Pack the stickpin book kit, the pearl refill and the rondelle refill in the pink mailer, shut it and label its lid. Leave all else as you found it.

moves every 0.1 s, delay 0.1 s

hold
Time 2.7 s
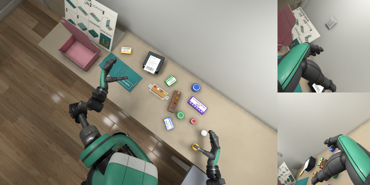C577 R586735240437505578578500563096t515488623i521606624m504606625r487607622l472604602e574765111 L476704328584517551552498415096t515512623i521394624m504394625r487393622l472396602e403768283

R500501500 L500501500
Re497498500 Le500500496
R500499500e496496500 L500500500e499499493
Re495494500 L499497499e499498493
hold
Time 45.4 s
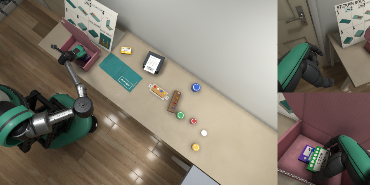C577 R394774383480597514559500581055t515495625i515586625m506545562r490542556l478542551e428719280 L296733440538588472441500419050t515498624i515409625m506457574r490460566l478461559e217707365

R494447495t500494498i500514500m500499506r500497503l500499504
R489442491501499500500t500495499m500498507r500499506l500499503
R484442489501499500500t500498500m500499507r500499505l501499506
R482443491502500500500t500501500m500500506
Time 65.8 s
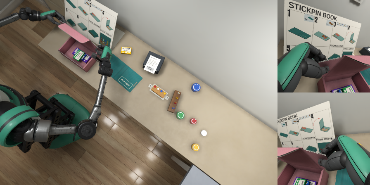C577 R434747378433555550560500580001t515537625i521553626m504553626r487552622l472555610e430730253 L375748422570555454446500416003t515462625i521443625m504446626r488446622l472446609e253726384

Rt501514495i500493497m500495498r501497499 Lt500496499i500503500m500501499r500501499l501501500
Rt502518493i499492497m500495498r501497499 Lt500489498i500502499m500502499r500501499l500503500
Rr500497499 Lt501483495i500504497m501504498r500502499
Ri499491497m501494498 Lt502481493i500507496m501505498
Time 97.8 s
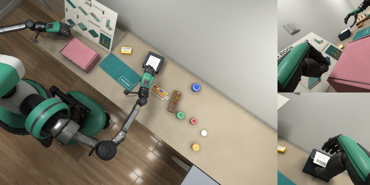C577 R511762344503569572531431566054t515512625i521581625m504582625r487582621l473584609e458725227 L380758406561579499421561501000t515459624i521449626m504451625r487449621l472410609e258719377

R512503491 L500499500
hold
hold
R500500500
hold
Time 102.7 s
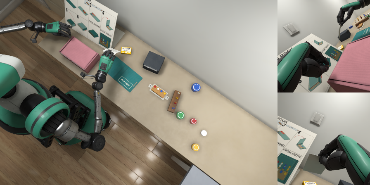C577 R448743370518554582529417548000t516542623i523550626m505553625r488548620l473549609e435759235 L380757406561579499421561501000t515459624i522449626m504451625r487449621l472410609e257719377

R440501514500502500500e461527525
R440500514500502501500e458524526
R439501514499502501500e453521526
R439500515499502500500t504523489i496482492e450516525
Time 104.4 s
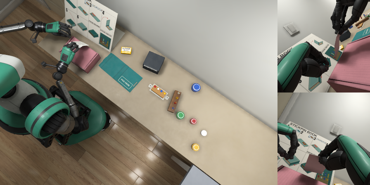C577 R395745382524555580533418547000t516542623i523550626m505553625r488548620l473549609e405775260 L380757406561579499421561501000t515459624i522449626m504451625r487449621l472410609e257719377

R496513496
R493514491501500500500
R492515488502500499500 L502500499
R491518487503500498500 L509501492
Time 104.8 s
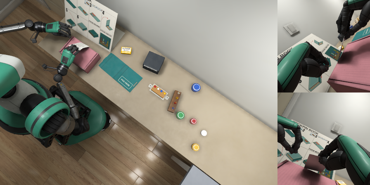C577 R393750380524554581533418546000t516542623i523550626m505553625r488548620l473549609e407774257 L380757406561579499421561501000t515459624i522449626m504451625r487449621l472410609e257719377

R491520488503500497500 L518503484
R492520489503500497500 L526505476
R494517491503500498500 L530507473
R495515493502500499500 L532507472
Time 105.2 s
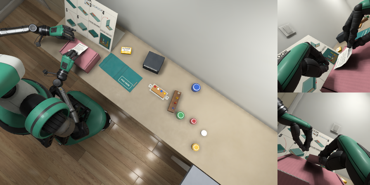C577 R390758375526550583530414542000t516542623i523550626m505553625r488548620l473549609e407773251 L388759400561579499421561501000t515459624i522449626m504451625r487449621l472410609e260721379

R496512494502500499500 L530508474
R497510496 L521511480
R498507498 L511515488
L504518494
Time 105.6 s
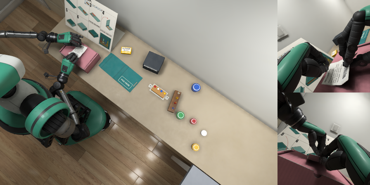C577 R388762373526548584529413540000t516542623i523550626m505553625r488548620l473549609e408773248 L398763391562579499421562501000t515459624i522449626m504451625r487449621l472410609e268722385

Rt505523489i497482491m500492495 L502516496
L501510498
Lt501492497i499506497m500502499
Ri499481491m499494497 Lt502488495i499510496m501503498l501501500
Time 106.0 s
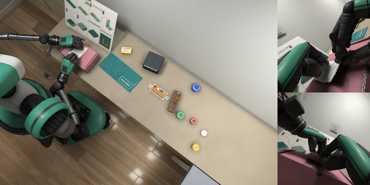C577 R388763373526548584529413540000t515542623i520551626m505552624r488548620l473549609e408773248 L399768389562579499421562501000t515457623i522448626m504450625r487449621l472410609e270725384

Lt503478490i498516494m501506497
Lt504475486i498517492m501508496l500502500
Rt503512495i500490496m501497498 Lt502484492i498512495m500505498
Rt501500500i499500500m501500500 Lt501494497i499507497m500503499l500501500
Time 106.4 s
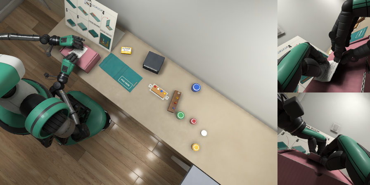C577 R388763373526548584529413540000t515542623i520551626m503552624r488548620l473549609e408773248 L399768389562579499421562501000t514453622i521449626m504450625r487449621l472412609e270726384

Rt500499500i499501500m501501500r500501500l500501500 Lt501503500i501503499m499500500l500501500
Rt500499500i499502500m500502500r500502500l500502500 Lt500504500i499501499
Rt500498500i500502500m500502500r500503500l500503500
Rt500497500i500503500m500503500r500504500l500504500 Lt500503501i499502500l500501500
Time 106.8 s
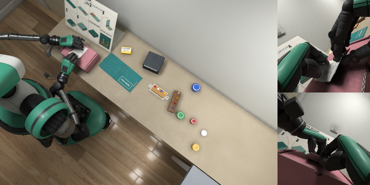C577 R388763373526548584529413540000t515540624i520553626m504554624r488550620l473551609e408773248 L399768389562579499421562501000t514455621i522448626m503450625r487449621l472413609e270726384

Rt500491500i500512500m500508500r500509500l499510500 Lt501497499i499505499m501502500
Rt500490501i501509500m500507501r500510501l499512500 Lt502484493i499512495m501505498l500502500
Rt500490500i501506499r499509501 Lt504472484i498519490m501509495l500503501
Rt500493501l500505500 Lt503479488i498514493m501507496l500502500
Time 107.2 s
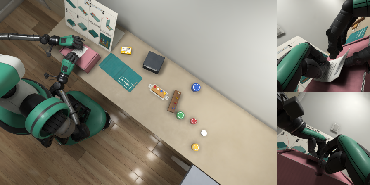C577 R388763373526548584529413540016t515531624i520563626m504561625r488559621l472562609e408773248 L399768389561579499421561501000t514454621i523450625m504451625r487449621l472415609e270726384

Lt503486493i498513495m501506497r500504500
Lt503492497i498510496m501505498l500499500
Lt500502502i496502500m501503499l501500500
Rt500502499 Lt500506504i496500500m501501500
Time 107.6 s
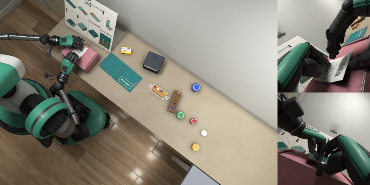C577 R388763373526548584529413540022t515526625i521563625m504562625r487563621l473565609e408773248 L399768389561579499421562501000t515448619i525455624m503451625r487452621l472416609e270726384

Ll500499500
Rt500503499 Li498504499l500499500
R499499498t500502500 Lt500508503i499502499m500501499
R495498492t500503500 L501502500497500502500t500508502i500502499l500499500
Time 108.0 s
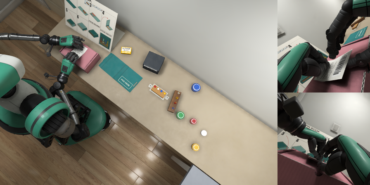C577 R388763373526548584529413540019t515528624i521563625m504562625r487563621l473565609e408773248 L399768389561579499421561501000t514449620i522452625m504450626r487453621l473415609e270726384

R490496484 L501503501494500504500t500508502
R486493475t501502500 L501504501492500506500t499508502i501501500
R485490468 L501504502492500506500t499508502m500500501
R491492462 L501505502494500505500t498508502i501499500e506493506
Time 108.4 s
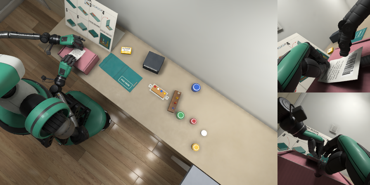C577 R384761366526548584529413540017t515530624i521563625m504562625r487563621l473565609e407772244 L399768389558581493418558496000t514450619i523453625m503451624r487453621l472414609e271723386

R498495462 L501504501t498509502
R502498469 L500501500500500501500
R502499479 L499496499501500500500t497508502i501498501
R501499490t500500501 L495494494503500498500t497508501i502497501
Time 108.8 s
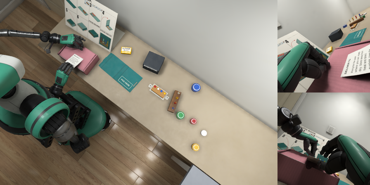C577 R383759352526548584529413540016t515531624i521563625m504562625r487563621l473565609e411767233 L399768389556583491417555495000t514452618i523454624m503451625r487453621l472414609e272721388

L490494488505500496500i502494502m500498500r500496500
L487498482506500495500i502494502m500498501e484505488
L488502481506500495500t496508502i502493502e482518482
L490507484505500496500
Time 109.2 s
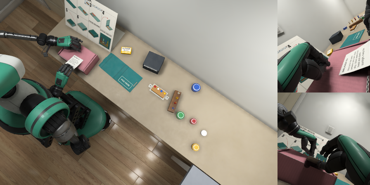C577 R383759351526548584529413540016t515531625i521563625m504562625r487563621l473565609e412766230 L396766385560580496420560499000t514453617i525451625m504452624r487450621l472414609e268719386

L494510492
L498510497498500502500
Rt500500499 L502506500491500507500e508490510
L502502501489500509500i501500500m500498501r500504500e509483513
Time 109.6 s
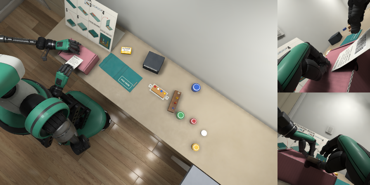C577 R383759351526548584529413540016t515531625i521563625m504562625r487563621l473565609e412766231 L394768382561579497421561500000t514454618i525450626m504453624r487449621l472414609e265724381

L501497501
Rt500499500 L497495496499500501500i501500500
L492493487504500496500
L487496481507500495500i500496501m500498501r500497500
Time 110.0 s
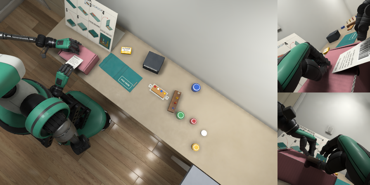C577 R383759351526548584529413540017t515530624i521563625m504562625r487563621l473565609e412766231 L393767381556582492417556496000t514455618i526451625m504453624r487453621l472414609e266719384

L485502480507500495500t495514503i501494502m500497502l500504500
L488508485505500496500
L493511491i500496501m500498501l500504500
L498511496498500501500t500505501i498499500l500504500
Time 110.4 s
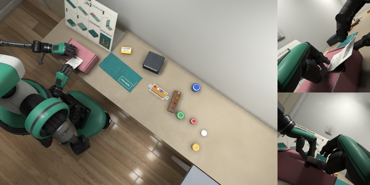C577 R383759351526548584529413540017t515530624i521563625m504562625r487563621l473565609e412766231 L388768374562579499421562501000t511463620i526447627m504450626r487450621l472418609e259725376

Rt500501500 L501508500493500506500t501507503i498501500l500504500
L502506501490500508500t502513504i499500500m500500499l500504500
Rt500501500 L501505502t503507504i499506498m500503499r500503500l500508500
L500506501497500503500i498507497l500513500
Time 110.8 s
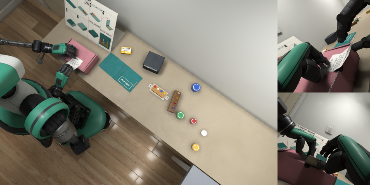C577 R383759351526548584529413540017t515530624i521563625m504562625r487563621l473565609e412766231 L388769374557582492418557496000t512461618i524449626m504450625r487450621l472423609e260723378

Lt502506504i498506498m500503499l500516500
Li499503499l500517500
Lt502506503i499503499l501517500
hold
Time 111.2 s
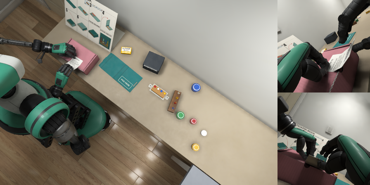C577 R383759351526548584529413540016t515531624i521563625m504562625r487563621l473565609e412766231 L388768374557582491418557496000t513460620i522453624m503450626r487453621l472442610e260722379

R501500501 Ll501506499
hold
hold
R501500501
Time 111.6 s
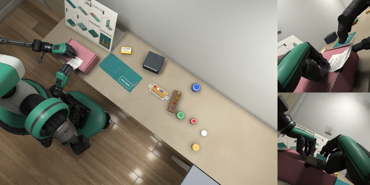C577 R383759351526548584529413540016t515531624i521563625m504562625r487563621l473565609e412766231 L388768374557582491418557496000t513460620i522454624m503450626r487453621l473451609e260722379

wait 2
Rt500502500i500499500m500498500r500499501l500498500
Rt500505500i500496500m500496500r500496501l500495500
Rm500496500
Rt499505500i500496500m500495500r500494500l500495500
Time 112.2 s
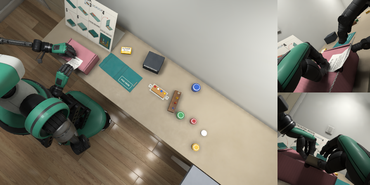C577 R383759351526548584529413540013t516533624i521562625m504560625r487562622l473563609e412766231 L388768374557582491418557496000t513460620i522454624m503450626r487453621l473451609e260722379

Rt499504500i500496500m500495500r500494499l500495500
Rt500504500i500496500m500495500r500494499l500495500
Rt500505500i500496500m500495500r500495500l500495500
Rt500505500i500496500
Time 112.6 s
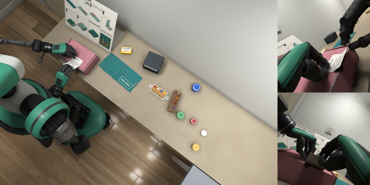C577 R383759351526548584529413540002t515538624i521556625m504554625r487554621l472556609e412766231 L388768374557582491418557496000t513460620i522454624m503450626r487453621l473451609e260722379

Ri500496500m499500500 Li500502499
Rt501506498i500498499m500498499r500496500l500497500
Rt502516494i500493497m500495497l500497500
Rt503525488i499488494m501491495 Lt501507503
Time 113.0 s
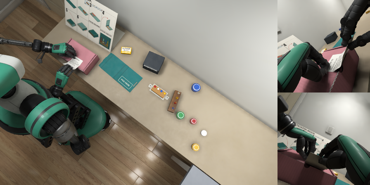C577 R383759351526548584529413540000t515540625i521554626m504553626r487551622l472553609e412766231 L388768374557582491418557496000t513460620i522455624m503450626r487453621l473451609e260722379

Rt503528487i499486494m501490495
Rl500499500
Rt503525488m500490495 L500506501
Ri498486494m500489495 L500501501499498501500t501508502
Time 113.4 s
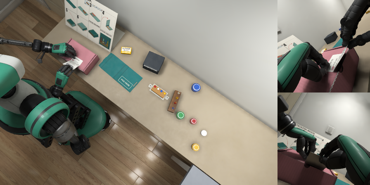C577 R383759351526548584529413540000t515543624i522553625m505553626r487548622l473550609e412766231 L388768374557582491418557496000t513460620i522455624m503450626r487453621l473451609e260722379

L500495501500496501500
L499490501t501506502i500497501m501501499r500496500l500496500
L498489502501499499500t501505502i500495502m500499500
L493492508503500498500t501500500i501495502m500499500
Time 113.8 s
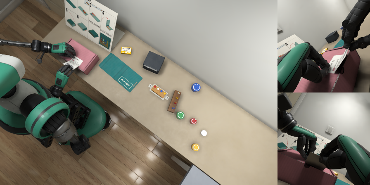C577 R383759351526548584529413540000t515543624i520553625m504553626r487548622l473550609e412766231 L388767374556582493417556493000t513466621i522457623m504453624r487452621l473450609e259724376

L487498514504500498500t501495499i500499500m500500499
L486503517503500498500t501493498i499502499m500501499
L490507516502500498500t501493498i499503498m500501499
L495510510t501494499i499503499m500501500
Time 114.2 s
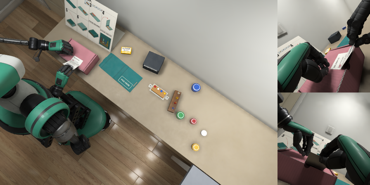C577 R383759351526548584529413540000t515543624i520553625m504553626r487548622l473550609e412766231 L384765379558581497419558495000t514464621i522453624m504452624r487449621l472447609e257716377

L498511503t501502501i499500500m500499501
L500508500t501506502i500498501
Lm500499501
Lt501499500i500505498m500501499
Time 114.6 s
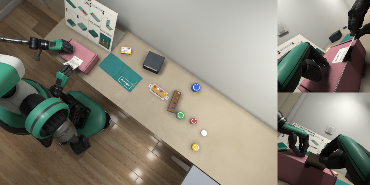C577 R383759351526548584529413540000t515543624i520553625m504553626r487548622l473550609e412766231 L383768381560580497420560496000t514461621i521451625m504452624r487449621l472447609e257714378

Lt502491498i499510496m500504498
Lt502490497
R502496503 Lt502490497i499509496
R505490509 Lt502497499i499505498m501501499
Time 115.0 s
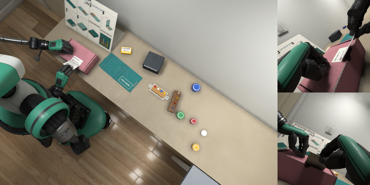C577 R383759351526548584529413540000t515543624i520553625m504553626r487548622l473550609e412766231 L383768381559580497420559496000t514458620i522453625m504452624r487449621l472447609e257714378

R507488511 Lt501506502i499500500m501499500
Lt501499500i498503499m501501500
L500502500t502489496i497510495m500504498
R500499500 Lt503484494i497513494m500506497
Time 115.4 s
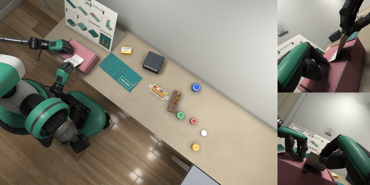C577 R385756354526548584529413540000t515543624i520553625m504552626r487548622l473550609e411767233 L383768381559580497420559496000t514459620i522452625m505451625r487449621l472447609e257714378

Li498512494
Lt504490496i498514494m501508497r500504500l500504500
Lt503495498i500511495m501506498
L500500500t503501501i501509497m500505499
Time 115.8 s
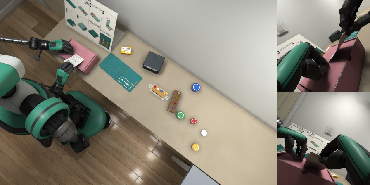C577 R385755354526548584529413540000t515543624i520553625m504552626r487548622l473550609e411767233 L383768381560580497420559496000t513457620i521452625m505453625r487451621l472449609e257714378

R503495505503499498500t503524489i500485493m500489494 L500492501t502505502i499504498m499503499
R506488510507497495500 L500482502m500503499
R508486512507497495500 L499481507501500500500t502501501i498500500m500498500r500496500l500496500
R506490511 L497488513t502499500i499501499m500498499
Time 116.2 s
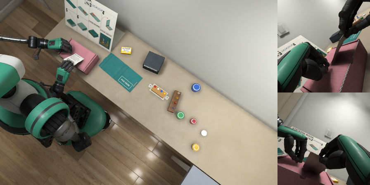C577 R386752357526542587525410536000t515543624i522553625m502552626r487548622l473550609e413768234 L382764382559580498420559496000t514461622i522453624m504454625r487453621l472451609e257712378

R504492510502500499500 L496493516501501499500t502497500i499503499m500499499
R503492510 L496493518501501499500t502497499i499504498
R504491512501499499500 L495494518t502496499i499505498
R507489519498499501500t501524489i498486494e496506517 L494493525502500500500t502495498m500501499
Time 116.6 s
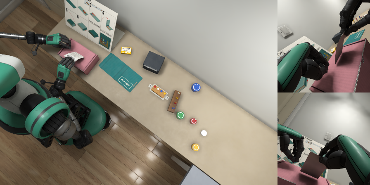C577 R388749361527539588523409534000t516543624i522553625m502552626r487548622l473550609e414769238 L381761389560580499420560497000t514460622i521452625m504452624r487449621l472447609e256707378

R509486527495500504500e490510525 L492491532502500499500t502498499i500504498
R509487533492500506500 L493492531502500499500t501505502i500501500m500499501
R508491533490500506500 L494494522501500499500t501506502i501500500m500499501
R506495528491500506500 L498496511
